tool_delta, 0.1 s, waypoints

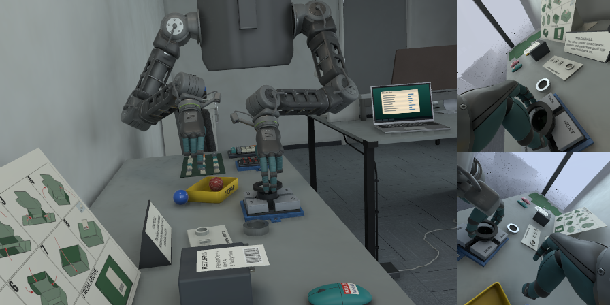R -98 261 1130, 0 100 0, 6 0 -100, 34, tips 15 13 124, 15 81 126, 6 44 74, -10 40 66. L 75 315 1076, 0 100 0, -5 0 100, 69, tips 15 -6 124, 24 -89 125, 6 -90 125, -10 -41 57. Base. Camera 391, -2 21 98, 100 8 0

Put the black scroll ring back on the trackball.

R500500500501500500499t500499500i500501500m500500500r500500500 L500499501501499498486t501488500i499506500m500506499r500500500 B500500501
